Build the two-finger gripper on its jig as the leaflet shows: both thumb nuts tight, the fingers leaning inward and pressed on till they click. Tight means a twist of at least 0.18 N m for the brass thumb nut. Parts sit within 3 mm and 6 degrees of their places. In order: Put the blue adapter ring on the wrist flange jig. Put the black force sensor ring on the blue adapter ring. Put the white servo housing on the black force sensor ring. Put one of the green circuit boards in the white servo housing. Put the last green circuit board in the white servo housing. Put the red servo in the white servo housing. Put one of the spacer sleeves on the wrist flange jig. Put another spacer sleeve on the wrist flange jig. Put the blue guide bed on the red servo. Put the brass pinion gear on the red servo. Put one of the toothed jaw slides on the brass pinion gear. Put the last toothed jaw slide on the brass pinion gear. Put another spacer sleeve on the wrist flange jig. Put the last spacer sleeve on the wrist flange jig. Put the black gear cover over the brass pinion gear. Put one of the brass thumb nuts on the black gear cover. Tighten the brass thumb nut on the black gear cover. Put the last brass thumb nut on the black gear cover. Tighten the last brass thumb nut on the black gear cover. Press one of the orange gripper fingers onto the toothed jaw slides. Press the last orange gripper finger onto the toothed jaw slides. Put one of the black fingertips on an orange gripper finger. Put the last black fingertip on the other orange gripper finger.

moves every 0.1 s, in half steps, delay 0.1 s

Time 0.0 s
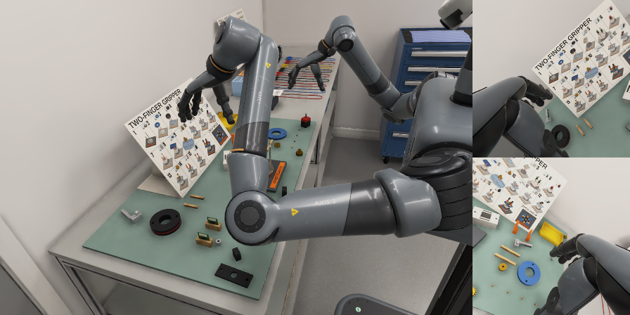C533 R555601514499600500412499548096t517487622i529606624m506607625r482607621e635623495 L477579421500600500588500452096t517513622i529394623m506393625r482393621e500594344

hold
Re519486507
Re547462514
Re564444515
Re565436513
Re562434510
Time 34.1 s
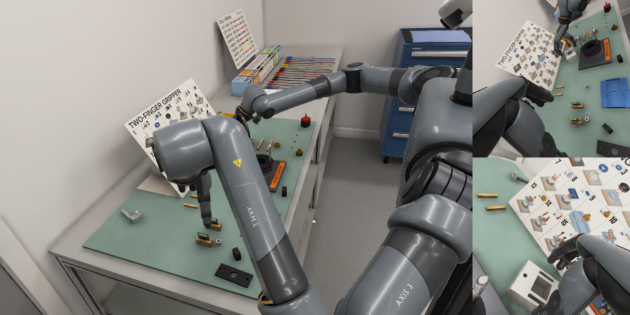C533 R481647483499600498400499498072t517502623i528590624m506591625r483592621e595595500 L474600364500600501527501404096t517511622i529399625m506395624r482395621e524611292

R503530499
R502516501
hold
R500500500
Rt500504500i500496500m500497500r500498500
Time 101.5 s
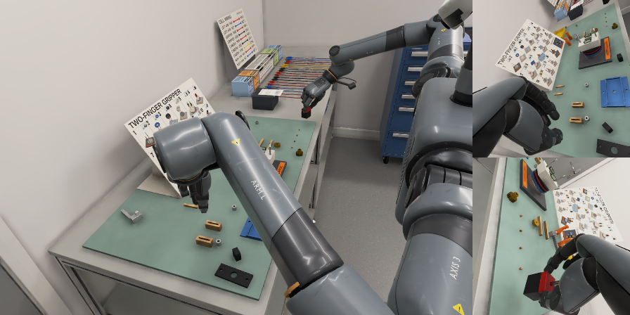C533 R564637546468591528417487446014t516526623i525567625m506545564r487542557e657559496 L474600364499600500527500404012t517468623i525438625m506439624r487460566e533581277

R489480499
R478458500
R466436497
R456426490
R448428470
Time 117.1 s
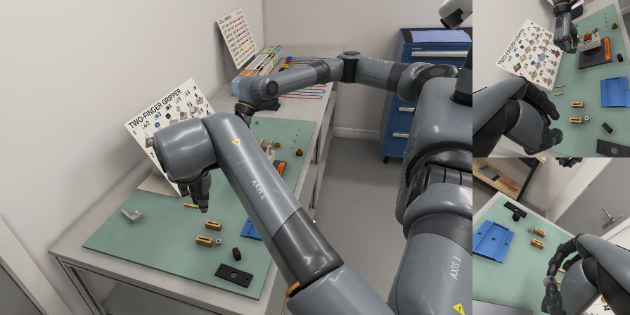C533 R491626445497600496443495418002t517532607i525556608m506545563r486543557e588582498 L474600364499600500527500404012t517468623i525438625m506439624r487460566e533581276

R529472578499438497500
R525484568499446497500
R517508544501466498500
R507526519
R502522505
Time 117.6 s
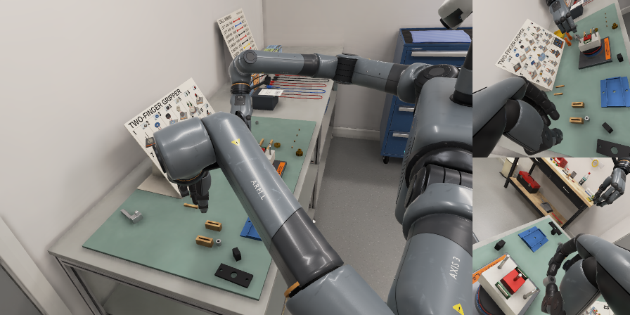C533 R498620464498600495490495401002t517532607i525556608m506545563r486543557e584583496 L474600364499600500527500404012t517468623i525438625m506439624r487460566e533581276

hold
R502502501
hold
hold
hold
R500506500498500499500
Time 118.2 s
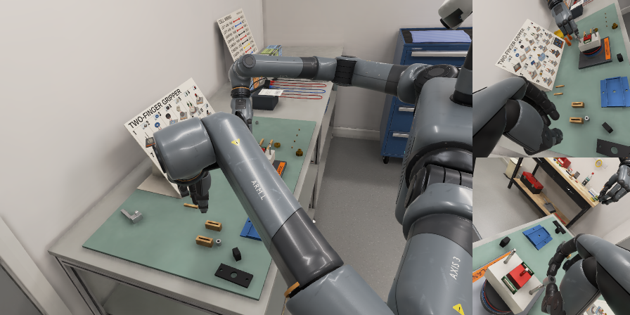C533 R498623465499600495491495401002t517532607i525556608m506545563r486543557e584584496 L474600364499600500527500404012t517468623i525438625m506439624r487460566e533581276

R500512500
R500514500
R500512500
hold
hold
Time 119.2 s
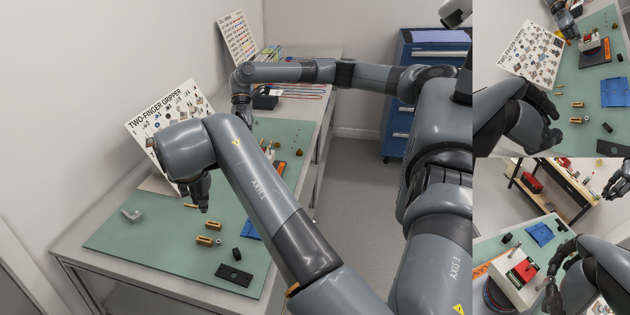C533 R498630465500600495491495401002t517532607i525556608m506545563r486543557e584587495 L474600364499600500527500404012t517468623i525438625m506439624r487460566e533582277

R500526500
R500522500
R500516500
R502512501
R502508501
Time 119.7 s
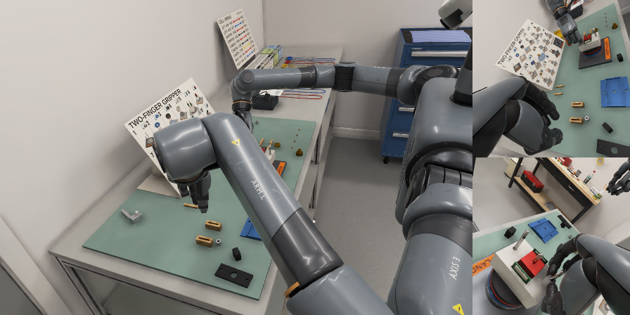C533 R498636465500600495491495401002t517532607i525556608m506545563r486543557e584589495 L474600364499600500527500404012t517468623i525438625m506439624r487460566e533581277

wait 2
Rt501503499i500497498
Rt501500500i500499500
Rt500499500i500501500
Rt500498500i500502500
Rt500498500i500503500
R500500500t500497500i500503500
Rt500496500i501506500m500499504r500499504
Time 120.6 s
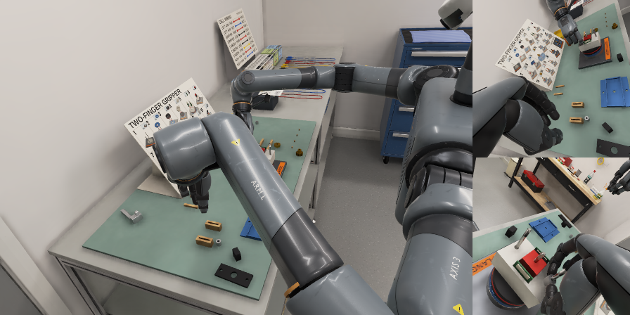C533 R498636465500600495491495401005t517530607i525559609m506545563r486543557e584590495 L474600364499600500527500404012t517468623i525438625m506439624r487460566e533582277

Rt500498500m500500506r500499505
Rm500500506r500499505
Rt500500501m500500506r500499505
Rm500500505r500499504
R500498504m500500504r500499503
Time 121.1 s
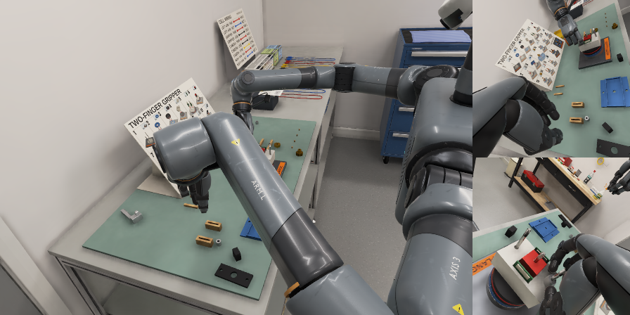C533 R498636465499600495491495401010t517528607i526565609m506544570r487541563e584590495 L474600364499600500527500404012t517468623i525438625m506439624r487460566e533582277

R500496504
R501492503r500500501
R502480501
R500462500
R500444500t500499500i500501501
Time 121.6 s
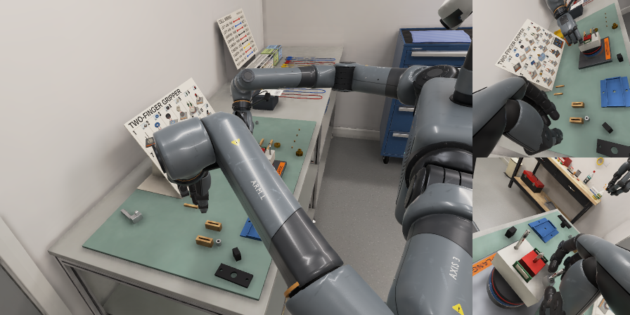C533 R498633466499600495491495401011t517527608i526565609m506544574r487540566e584588495 L474600364499600500527500404012t517468623i525438625m506439624r487460566e533582277

R500428500e499466502
R499436515498512499500i500501500e509464509
R497462543498530499500e527478518
R498494564500546500500
R498522572500558500500
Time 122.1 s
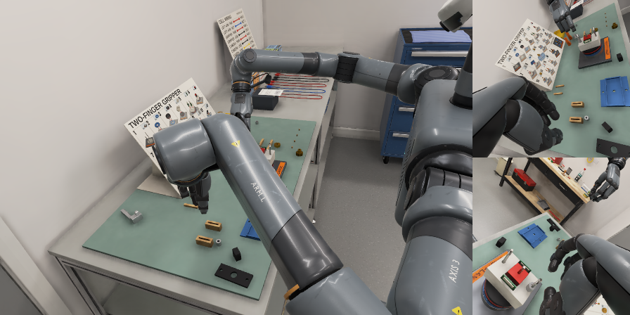C533 R497619470499600494480494402012t517527608i526566609m506544574r487540566e587582497 L474600364499600500527500404012t517468623i525438625m506439624r487460566e533582277

R500536573500564500500
R503536572499564502500
R506534574501562503500
R508532575502562501500e560492518
R510528576500564500500e555484515
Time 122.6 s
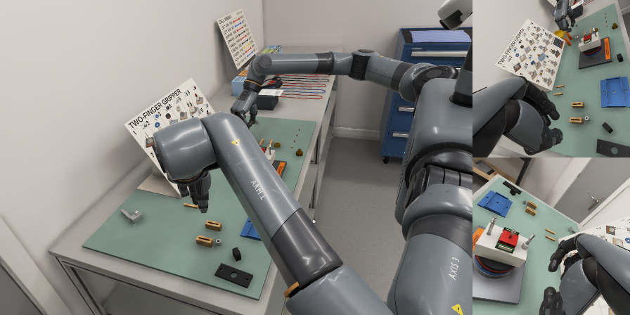C533 R497628492496600496425494434012t517527608i526566609m506544574r487540566e605582505 L474600364499600500527500404012t517468623i525438625m506439624r487460566e533582277

R512526577499564502500
R514526578502562501500
R515524579502564501500
R515522579502564501500
R515522579500564500500
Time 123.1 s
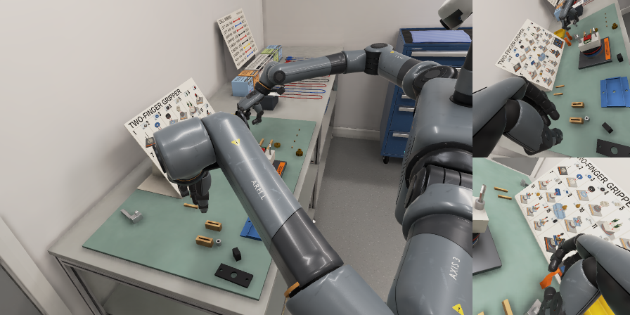C533 R501635514494600498401494488012t517527608i526566609m506544574r487540566e616580507 L474600364499600500527500404012t517468623i525438625m506439624r487460566e533582277

R515522579499564502500
R516520581502564501500
R517520579502564501500
R515520579502564501500
R517520579501564498500e484510497
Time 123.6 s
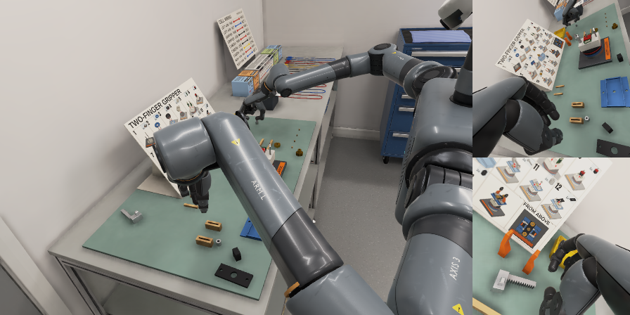C533 R504640534493600501409493542012t517527608i526566609m506544574r487540566e618582507 L474600364499600500527500404012t517468623i525438625m506439624r487460566e533582277

R516520581501564498500
R514518578502562501500
R515520570502556501500
R513516560503546499500
R511512550501528498500
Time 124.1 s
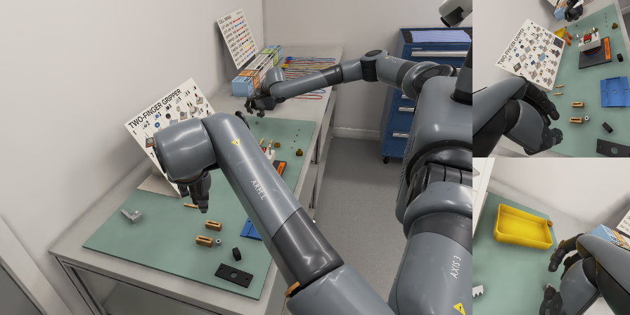C533 R508645555494600503447494584012t517527608i526566609m506544574r487540566e611586506 L474600364499600500527500404012t517468623i525438625m506439624r487460566e533581276

R507508532501514498500
R503502512
hold
R500498500
R500500500
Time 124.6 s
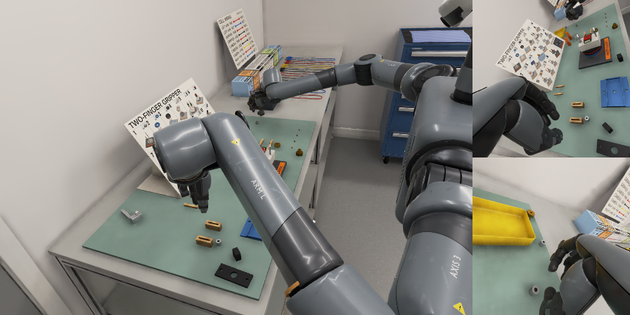C533 R510647563496600504459494591012t517527608i526566609m506544574r487540566e607589505 L474600364499600500527500404012t517468623i525438625m506439624r487460566e533581276

R500510500
R500526500
R502538501
R502542501
R500540500
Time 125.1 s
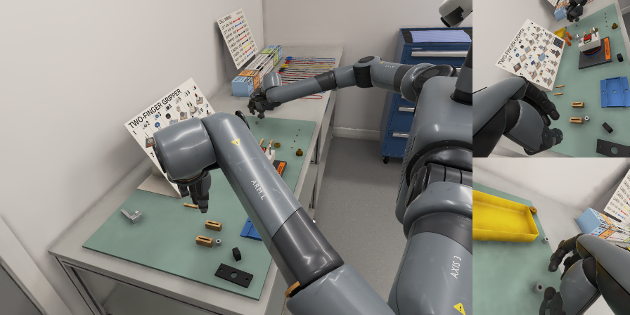C533 R510651563496600505459494591012t517527608i526566609m506544574r487540566e607591505 L474600364499600500527500404012t517468623i525438625m506439624r487460566e533581276

R500536500
R502524501
R500510500
hold
hold
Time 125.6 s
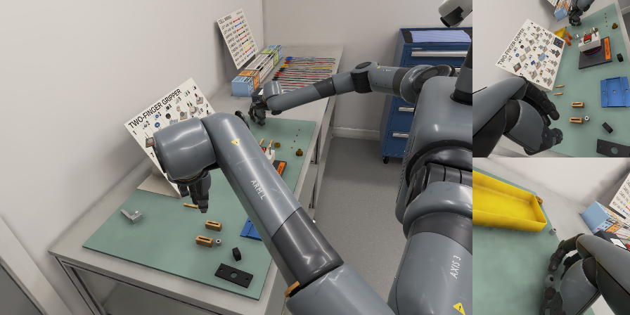C533 R510659563496600505459494591012t517527608i526566609m506544574r487540566e605595504 L474600364499600500527500404012t517468623i525438625m506439624r487460566e533581276

Rt501503500i500497500
Rt500505500i499495500
hold
Ri500495500
Ri499495500
Rt500501500i499495500
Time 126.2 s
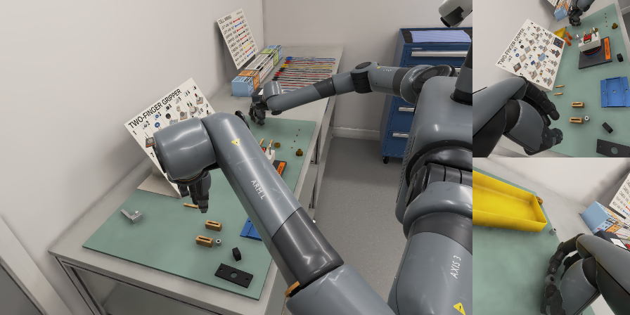C533 R510659563496600505459494591004t517531608i525560609m506544574r487540566e605595504 L474600364499600500527500404012t517468623i525438625m506439624r487460566e533581276

Rt500498500i500499500
Rt501501498i500499498
Rt501504497i500497497m500500497r500500497
Rt501506497i500496497
Rm500500497r500500497
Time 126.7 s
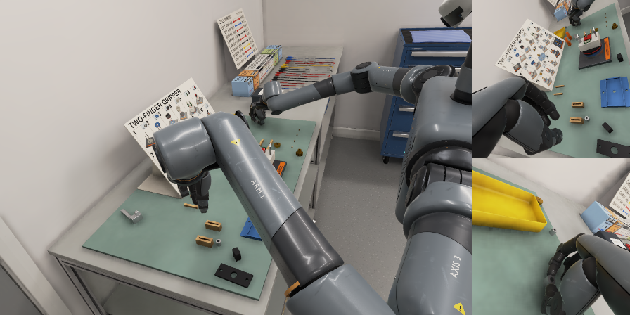C533 R510659563496600505459494591002t517532606i525557608m506544573r487540565e605595504 L474600364499600500527500404012t517468623i525438625m506439624r487460566e533581276

Rt501505499i500495499m500500497r500500497
Rm500500497r500500497
R500498500t501505499m500500497r500500497
Rt501506498i499494497m500500497r500500497
R500496500m500500497
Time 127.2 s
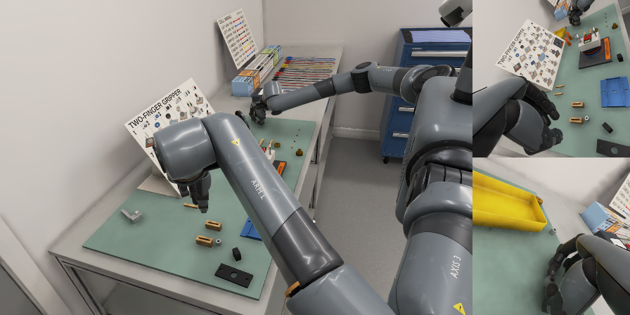C533 R510659563496600505459494591001t517533607i525556609m506544568r487540560e605595504 L474600364499600500527500404012t517468623i525438625m506439624r487460566e533581276

R500494500m500500497r500501498
R500492500e501490503
R500490500m500501498r500501499
R500486500
R500482500t502506498r500501499
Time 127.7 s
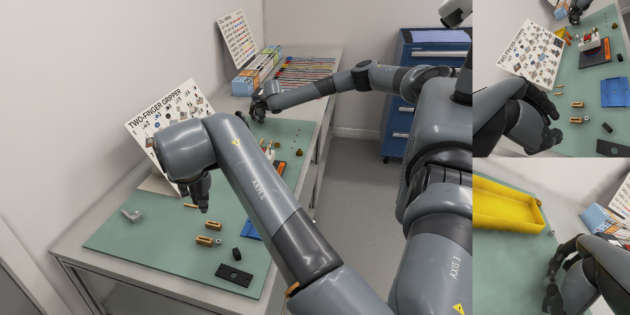C533 R510657563496600505459494591001t516533607i525556609m506545564r487541558e605593504 L474600364499600500527500404012t517468623i525438625m506439624r487460566e533581276

R500478500
R500472500
R500470500
R500474500
R500480500
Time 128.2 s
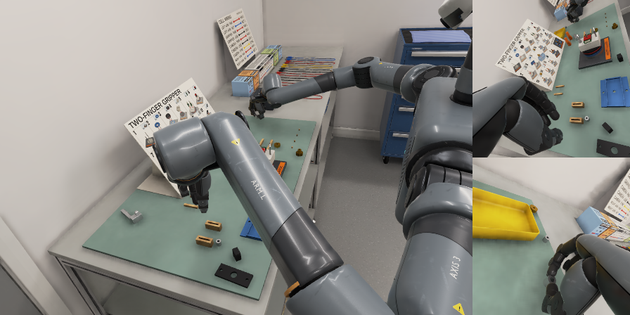C533 R510651563496600505459494591002t516533607i525556609m506545564r486542557e607590505 L474600364499600500527500404012t517468623i525438625m506439624r487460566e533581276

R500486500
hold
R500498500
hold
hold
Re500488500
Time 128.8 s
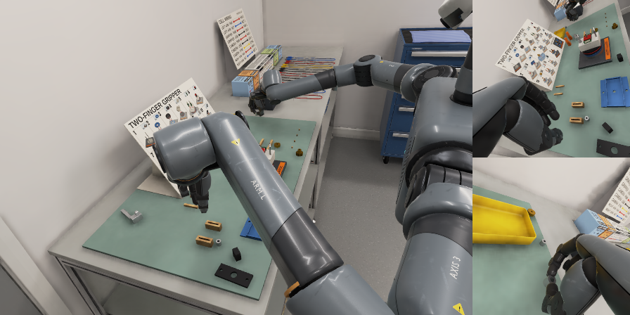C533 R510648563496600505459494591002t516533607i525556609m506545564r486542557e607589505 L474600364499600500527500404012t517468623i525438625m506439624r487460566e533581276

Re497470501
Re496462500
Re494464499
Re492464498
Re491468496
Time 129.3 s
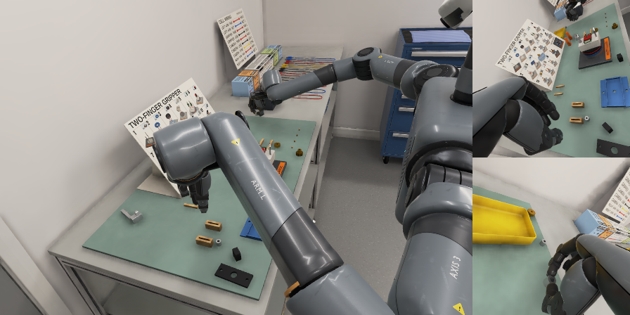C533 R510648563495600505459494591002t516533607i525556609m506545564r486542557e606582505 L474600364499600500527500404012t517468623i525438625m506439624r487460566e533581276

Re489464495
Re487466494
Re487470494
hold
hold
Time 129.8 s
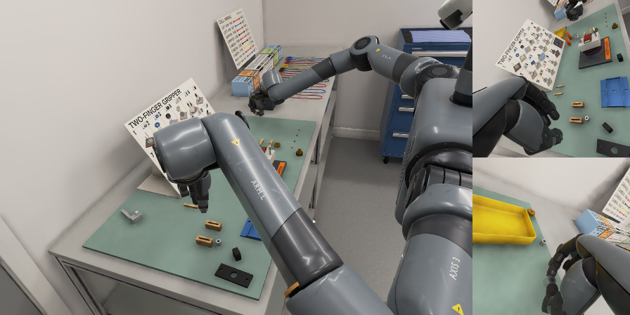C533 R510648563495600505459494591002t516533607i525556609m506545564r486542557e602573504 L474600364499600500527500404012t517468623i525438625m506439624r487460566e533581277

hold
hold
hold
R502482486500502500500e506484501
R502464468500504500500e515470501
R504456442500508500500e524464501
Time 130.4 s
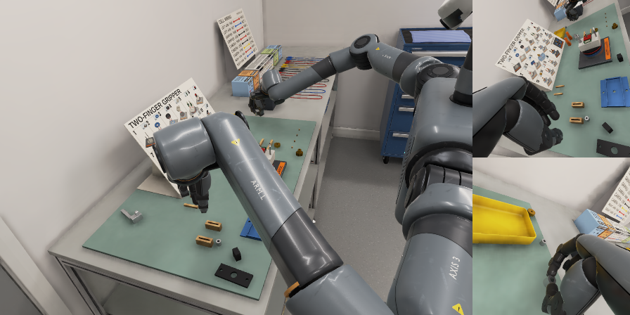C533 R510647562496600505460494591002t516533607i525556609m506545564r486542557e603572504 L474600364499600500527500404012t517468623i525438625m506439624r487460566e533582277

R505458420500512500500e524466501
R506464405500514500500e521470499
R507470399500516500500e512474497
R505474398500516500500
R504474395500516500500
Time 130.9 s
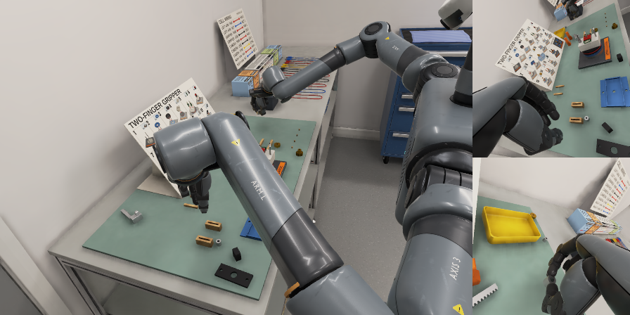C533 R512636537495600506472493596002t516533607i525556609m506545564r486542557e609562504 L474600364499600500527500404012t517468623i525438625m506439624r487460566e533581277

R506474396500516500500
R506476396500516500500e480482490
R504476395499514497500e473478487
R505476393499514497500e469482487
R505476393500516500500e463484484
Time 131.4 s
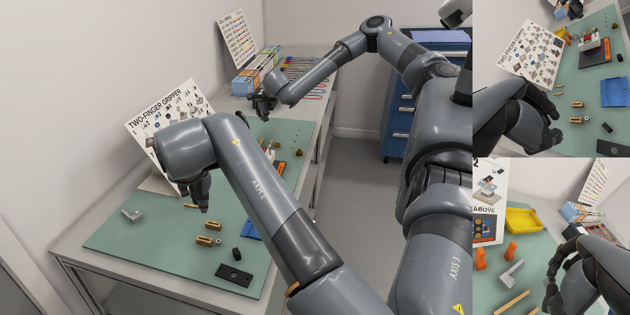C533 R514629509496600507486493599002t516533607i525556609m506545564r486542557e604557501 L474600364499600500527500404012t517468623i525438625m506439624r487460566e533581277

R506476396500516500500e458486482
R506476396499516497500e453484477
R505476393499516497500e449482473
R505478393500516500500e444484469
R504480395500514500500e444484464
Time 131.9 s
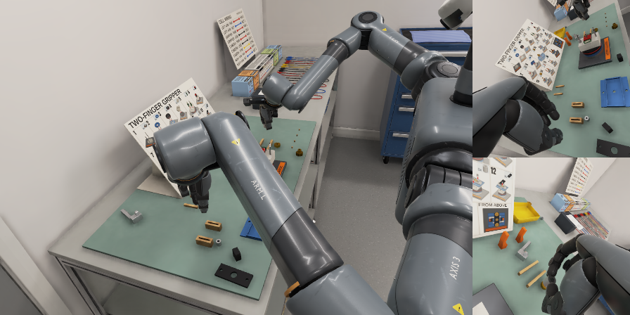C533 R516623483496600508499492600002t516533607i525556609m506545564r486542557e595554496 L474600364499600500527500404012t517468623i525438625m506439624r487460566e533582277

R504486404498512499500e447472454
R504496418499510497500e452462448
R503512448e465468458
R502524479e479490479
R500518496498502499500e490502493
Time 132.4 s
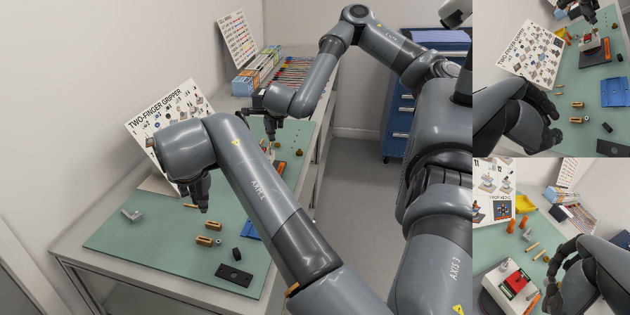C533 R517621461497600509509491599002t516533607i525556609m506545564r486542557e583546485 L474600364499600500527500404012t517468623i525438625m506439624r487460566e533581277

hold
R500500500
R501500498
hold
hold
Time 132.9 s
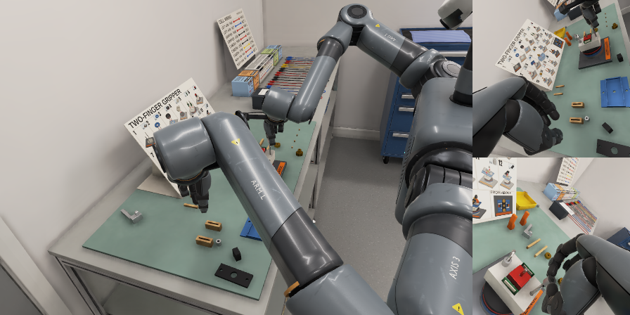C533 R517624460498600508510492599002t516533607i525556609m506545564r486542557e581546484 L474600364499600500527500404012t517468623i525438625m506439624r487460566e533582277

R499506502
R499510502502500501500
R500512500
R500510500
R500506500
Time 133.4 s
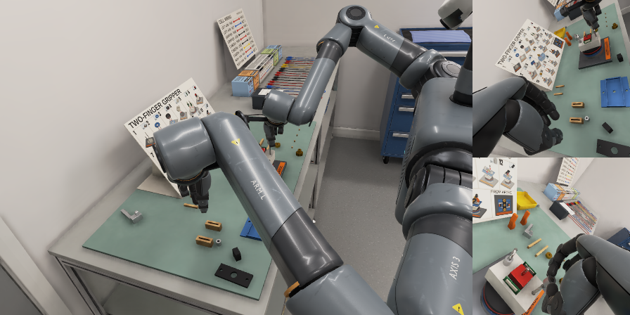C533 R517626460498600509510491599002t516533607i525556609m506545564r486542557e581547484 L474600364499600500527500404012t517468623i525438625m506439624r487460566e533582277

hold
hold
R500512500
R500526500
R500530500
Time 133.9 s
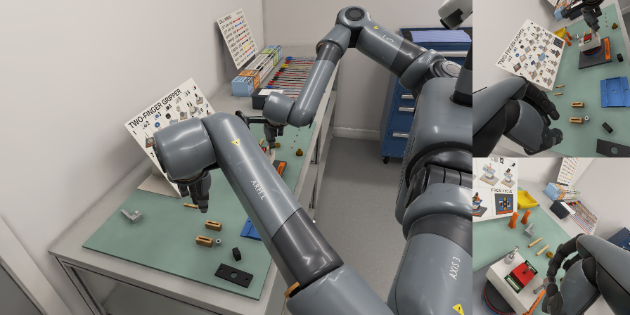C533 R517627460498600509510491599002t516533607i525556609m506545564r486542557e580548484 L474600364499600500527500404012t517468623i525438625m506439624r487460566e533582277

R500528500
R500526500
R500522500
R500516500
R500512500
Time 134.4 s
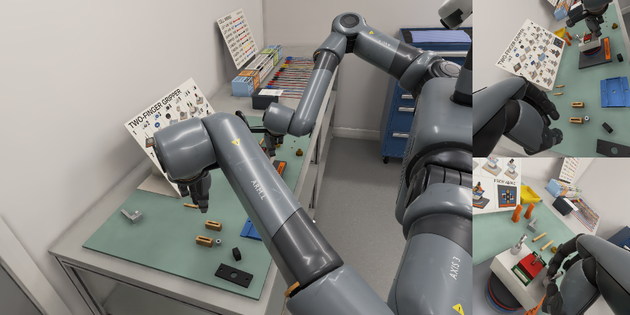C533 R517635460498600509510491599002t516533607i525556609m506545564r486542557e577553484 L474600364499600500527500404012t517468623i525438625m506439624r487460566e533582277

R500508500
hold
hold
Rt502506499i499493496 Lt500503501i500496501m500499501
Lt499518503i502478501m500487502r500500506
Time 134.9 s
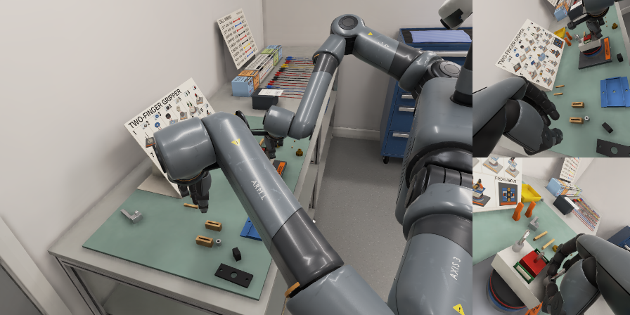C533 R517637460498600509510491599002t516533607i525556609m506545564r486542557e577553484 L474600364499600500527500404012t517468623i525438625m506439624r487460566e533582277

Lt499542499i504454494m500464499r500491528
Lt500556488i506444484m500446490r497452547
Lt501549482m500448483r494425534
Lt501529484i502480489m500468485r494428508
Li501490493m500485491r496459492
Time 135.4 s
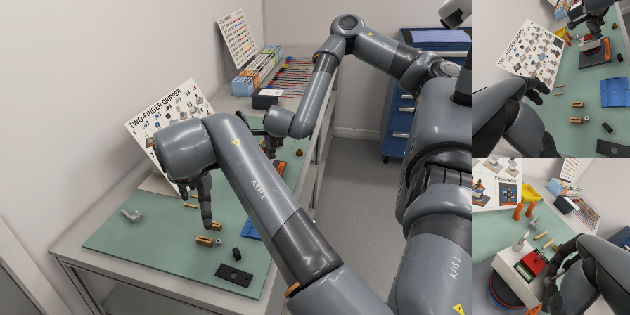C533 R517636460498600509510491599002t516533608i525556609m506545564r486542557e577553484 L474600364499600500527500404096t517524616i531377612m506378614r483401616e533582277

Lt499514490m500494496
Lr499490494
Lm500499499
hold
Rt501503499i500496498
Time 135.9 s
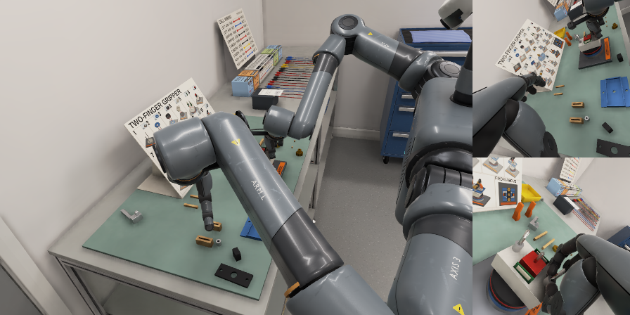C533 R517636460498600509510491599002t516533608i525556609m506545564r486542557e577553484 L474600364499600500527500404096t517537607i532370606m506369608r480370605e533582277

Rt500501500i500499500
Rt500499500i500501500
Rt500498500i500502500
Rt500497500i500502500
Rt500497500i500503500
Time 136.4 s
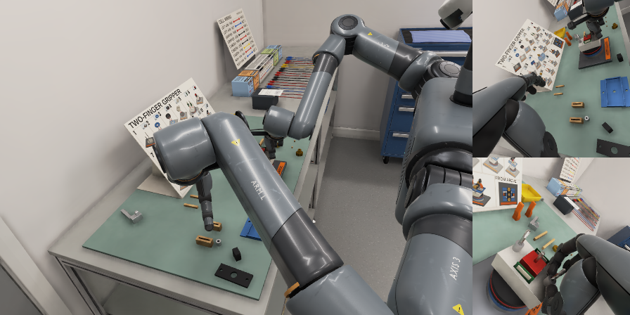C533 R517637460498600509510491599004t516531608i525558609m506545564r486542557e577553484 L474600364499600500527500404096t517537606i532370606m506369607r479369604e533582277

Rt501495500i501507500m500499504r500499504
Rt501498500m500498507r500499505
Rm500498507r500499505
Ri500501500m500500506r500499505
R501498498m500501504r500499505
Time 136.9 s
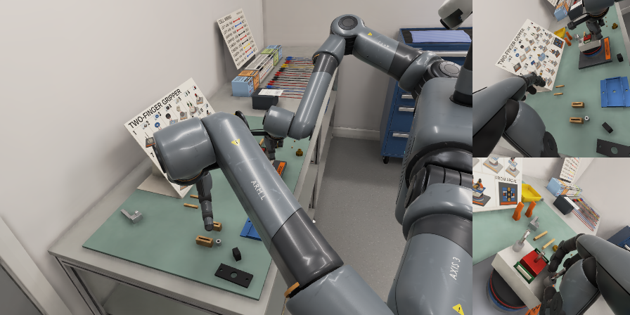C533 R517637460498600509510491599010t517528608i526565609m506543572r487541563e577553484 L474600364499600500527500404096t517537606i532370606m506369607r479369604e533582277

R500498496m500501503
R500496496
R501492498
R500480500 L507508508500504500500t500495504i499506505m500506505r501506505
R500462500e511476496 L517524519499508502500t500492508i499512509m500511509r501511509
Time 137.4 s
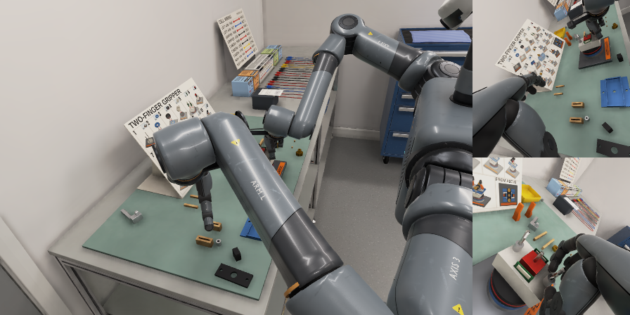C533 R517634460497600509510491599011t517527608i526565609m506544575r487540566e578552484 L474601365499600500526500403096t517536607i532371608m506370609r480371605e533582277

R502442501 L528540534501514503500t500491508i499505504m500504503r501506505
R502426501500496500500 L540556546500522504500t500495503i500503502m500502501r501506505
R501412503500486500500 L547564554500528504500t500501500i500501501m500502502r500501501
R502402505501468498500 L549568559500528504500t500497502i500504503m500504504r500504503
R506398510499452497500e575460523 L551570560502530505500i500504503m500505504
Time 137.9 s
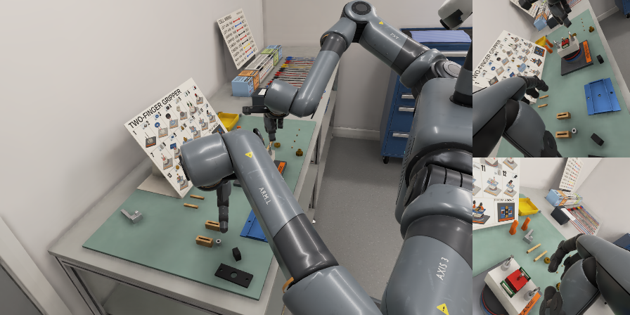C533 R517616460497600509502491600011t517527608i526565609m506544575r487540566e584545485 L483614376496600500508500400096t517529614i531379614m506377615r481379612e531584278

R510398516496442498500e594466530 L551572560502530505500t500498501i500501500m500501500
R516402526496438498500 L551572560502530505500t500501500i500501501m500502501
R522406537498436499500 L551572560504530506500i500499500
R530422552499436497500 L550570557505530504500t500498501i500502501m500502501
R540440568499436497500 L545564553503528504500t500501499i500504503m500503502r500502502
